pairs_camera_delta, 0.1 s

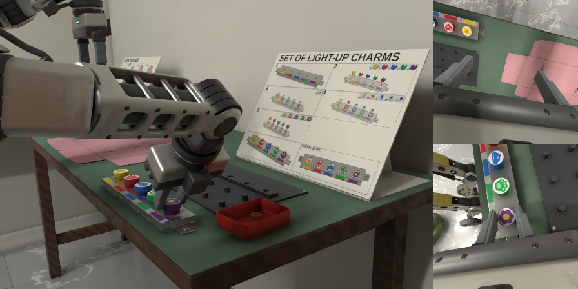R -75 88 662, -33 64 70, 83 -15 53, 31. L -281 -168 923, 4 97 22, -55 -16 82, 110. Base. Camera 1051, -3 -97 -22

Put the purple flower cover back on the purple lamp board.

R: position x=+0 y=+11 z=+2 rotation rx=-0.4 ry=+0.0 rz=+0.0 grip=-10 | L: position x=+1 y=+0 z=+0 rotation rx=+0.0 ry=+0.0 rz=+0.1 | base forward=+0 left=+0 turn_left=+0.0
